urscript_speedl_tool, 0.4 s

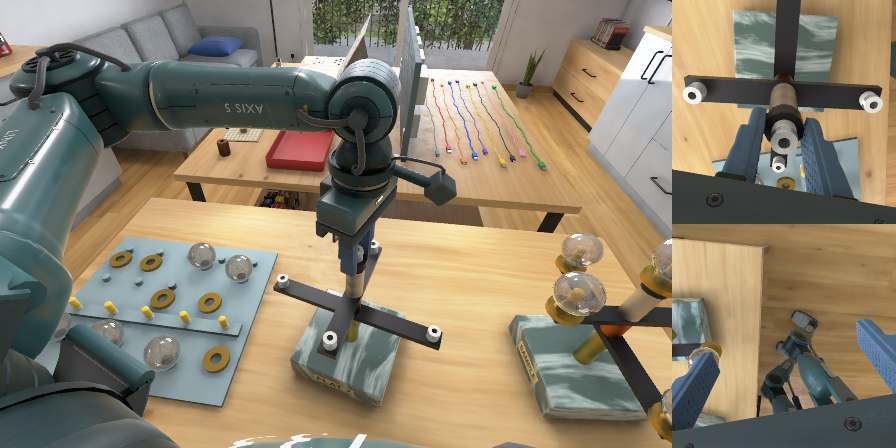R 530 208 -24, 0 100 -1, 18 -1 -98, 110. L 27 326 295, 0 100 -1, -53 -1 -85, 29. Base. Head 28 42. Camera 578, 0 67 74, 100 0 0

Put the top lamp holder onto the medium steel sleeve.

speedl(in_tool([0.000, 0.000, 0.000, 0.00, 0.00, 0.00]), a=5) # right
rq_move(0) # right
speedl(in_tool([-0.001, -0.001, 0.000, 0.00, 0.00, 1.96]), a=5) # left
rq_move(201) # left
set_base([0.000, 0.000, 0.000])
set_head([0.00, 0.00])
